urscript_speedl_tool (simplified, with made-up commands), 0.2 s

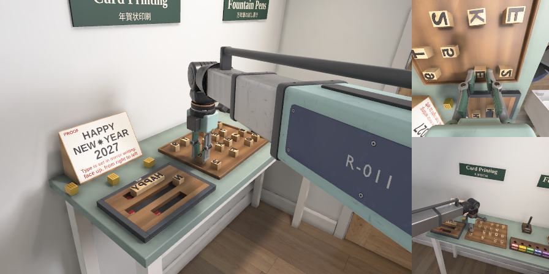R 4 401 694, 0 100 0, 79 0 -61, 23. Base. Camera 434, 2 44 90, 100 -5 0

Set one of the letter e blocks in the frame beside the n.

speedl(in_tool([0.000, -0.001, -0.013, 0.00, 0.00, 0.00]), a=5)
rq_move(255)
set_base([0.000, 0.000, 0.00])
